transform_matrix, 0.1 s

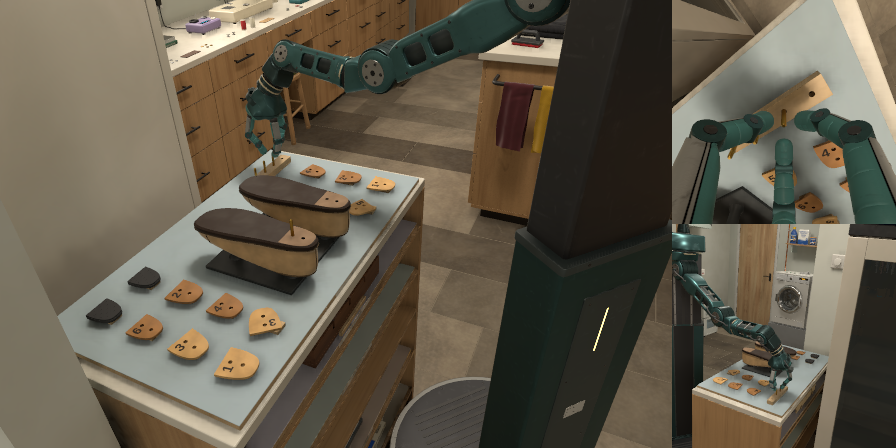R 597 334 77, 0 0 -100, -41 -91 0, 24, tips 0 -20 153, 18 10 153, -17 10 152. Base. Camera -594 615 664, 77 -29 -57, -38 -92 -5
matrix: 0.911 -0.413 -0.005 0.597 -0.413 -0.911 0.004 0.334 -0.006 -0.001 -1.000 0.077; gripper: 0.024; thumb: 0.000 -0.020 0.153; index: 0.018 0.010 0.153; middle: -0.017 0.010 0.152
base: 0.000 0.000 0.000

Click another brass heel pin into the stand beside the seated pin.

matrix: 0.911 -0.413 -0.004 0.596 -0.413 -0.911 0.004 0.334 -0.005 -0.002 -1.000 0.077; middle: -0.017 0.010 0.153
